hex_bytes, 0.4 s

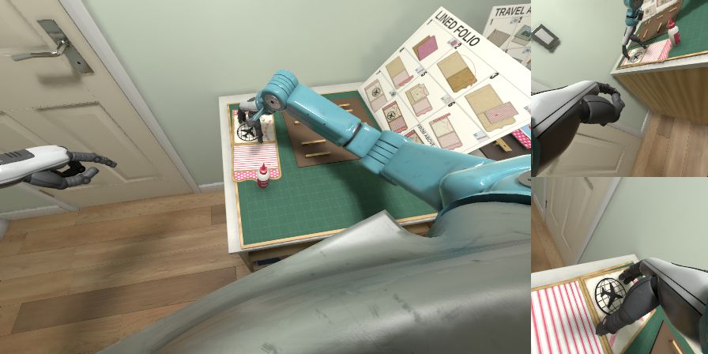R -49 492 468, -4 100 -3, -59 0 81, 93, tips 15 -7 124, 21 101 125, 4 101 125. L -380 374 198, 2 100 4, -43 4 -90, 0, tips 32 -78 94, 29 -110 121, 5 -40 64. Base. Camera 531, 0 86 50, 100 0 0

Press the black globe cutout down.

801676868858767759075800800800800800800800800800800800800800800800FFF800800800800800800800800800800800800
